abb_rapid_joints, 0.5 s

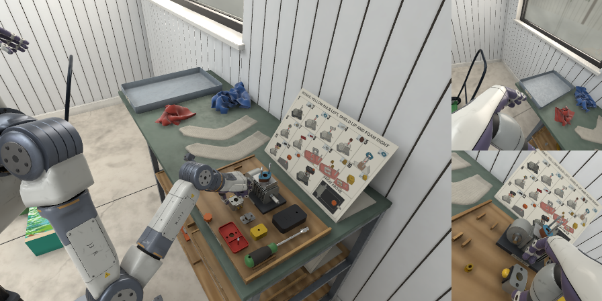R joints -20 17 33 124 5 -71 28, 366 -522 64, 12 -13 -98, 68 -71 17, 55, tips 15 12 125, 23 81 125, 6 82 125, -10 40 67, -22 39 59. L joints 47 71 -15 121 80 -73 85, 518 273 437, 25 -72 -64, -91 -41 11, 96, tips 15 12 123, 21 -106 124, 4 -106 125, -13 -107 122, -28 -104 102. Torso joints 788. Camera -219 -630 739, 75 18 -63, 23 -97 0
T_ROB_R: MoveAbsJ [-20.0,16.9,33.5,123.8,5.0,-70.9,27.8], vmax, fine, tool0;
T_ROB_R: g_MoveTo 54.5;
T_ROB_R: Set_thumb [15.2,12.1,124.6];
T_ROB_R: Set_index [23.3,81.4,125.1];
T_ROB_R: Set_middle [6.1,81.8,125.0];
T_ROB_R: Set_ring [-9.9,40.0,66.5];
T_ROB_R: Set_little [-21.6,38.7,59.3];
T_ROB_L: MoveAbsJ [47.4,71.0,-15.1,121.4,79.8,-73.0,85.2], vmax, fine, tool0;
T_ROB_L: g_MoveTo 96.0;
T_ROB_L: Set_thumb [15.0,12.0,123.1];
T_ROB_L: Set_index [21.1,-105.6,124.2];
T_ROB_L: Set_middle [4.0,-106.2,125.3];
T_ROB_L: Set_ring [-12.6,-106.9,121.5];
T_ROB_L: Set_little [-28.1,-104.4,102.2];
Set_torso [788.3];

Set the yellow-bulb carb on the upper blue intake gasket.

T_ROB_R: MoveAbsJ [-20.6,15.3,32.5,121.0,3.4,-66.7,27.9], vmax, fine, tool0;
T_ROB_R: g_MoveTo 54.3;
T_ROB_R: Set_thumb [15.2,12.1,124.2];
T_ROB_R: Set_index [23.3,80.6,125.3];
T_ROB_R: Set_middle [6.1,81.9,125.0];
T_ROB_R: Set_ring [-10.0,39.3,65.9];
T_ROB_R: Set_little [-21.4,38.8,59.3];
